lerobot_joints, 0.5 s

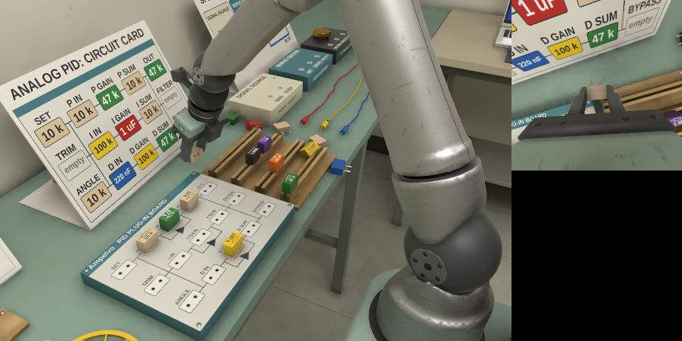R joints 20 26 2 110 0 22 -7, 574 -173 39, 36 -10 -93, -21 -98 2, 36. Torso joints 455. Camera 51 510 587, 39 -72 -58, -88 -48 0
{"j1.pos": 20.3, "j2.pos": 26.2, "j3.pos": 2.4, "j4.pos": 110.0, "j5.pos": 0.2, "j6.pos": 21.9, "j7.pos": -7.0, "grip.pos": 32, "t1.pos": 454.8}

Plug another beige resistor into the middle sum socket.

{"j1.pos": 10.4, "j2.pos": 31.0, "j3.pos": -1.0, "j4.pos": 92.8, "j5.pos": -6.3, "j6.pos": 71.4, "j7.pos": -2.1, "grip.pos": 23, "t1.pos": 454.7}
